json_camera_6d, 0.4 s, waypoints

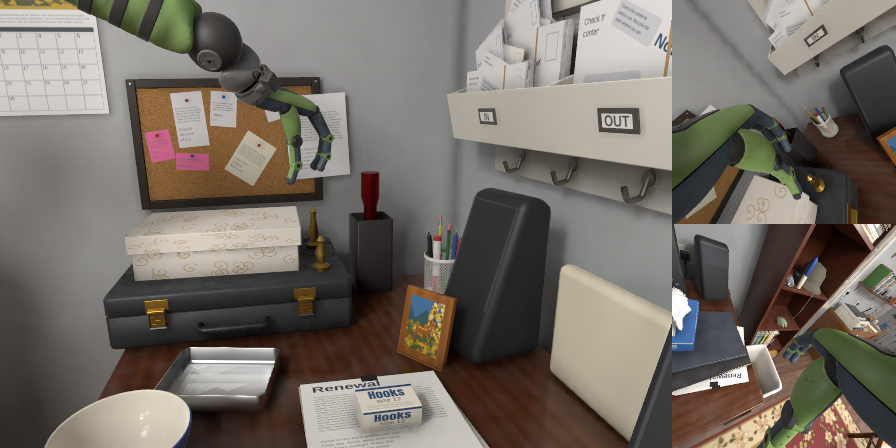R -269 92 60, 2 97 25, 81 13 -57, 118, tips 15 -28 141, 23 110 144, 6 110 144. L -56 -95 794, 12 87 47, -70 41 -58, 47, tips 15 -10 146, 23 -72 144, 6 -72 144. Camera 409, -2 -97 -25
{"right": {"position": [-0.269, 0.092, 0.060], "rotation": [0.584, -0.211, 0.784, 0.812, 0.128, -0.570], "gripper": 0.118, "thumb": [0.015, -0.028, 0.141], "index": [0.023, 0.110, 0.144], "middle": [0.006, 0.110, 0.144]}, "left": {"position": [-0.056, -0.095, 0.794], "rotation": [0.699, 0.262, -0.665, -0.704, 0.410, -0.579], "gripper": 0.047, "thumb": [0.015, -0.010, 0.146], "index": [0.023, -0.072, 0.144], "middle": [0.006, -0.072, 0.144]}}

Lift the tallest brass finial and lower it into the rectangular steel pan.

{"right": {"position": [-0.269, 0.092, 0.060], "rotation": [0.584, -0.212, 0.784, 0.812, 0.128, -0.570], "gripper": 0.118, "thumb": [0.015, -0.028, 0.141], "index": [0.023, 0.110, 0.144], "middle": [0.006, 0.110, 0.144]}, "left": {"position": [-0.054, -0.095, 0.881], "rotation": [0.955, 0.097, -0.281, -0.287, 0.547, -0.786], "gripper": 0.047, "thumb": [0.015, -0.009, 0.146], "index": [0.024, -0.072, 0.144], "middle": [0.006, -0.072, 0.144]}}
